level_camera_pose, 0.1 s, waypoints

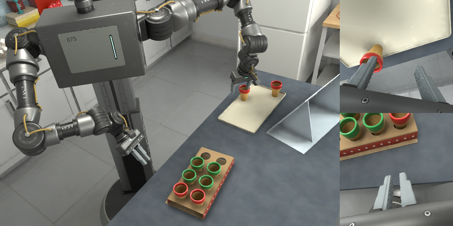R -202 932 852, 53 79 -31, -51 0 -86, 13. L 245 911 1254, -8 96 28, -97 -1 -26, 68. Base. Camera 1905, -7 63 77, 99 11 0
R450733463553579469449500414013 L561728563492596528403499474068 B500500500

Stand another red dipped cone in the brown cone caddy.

L569730581492596528403500474069
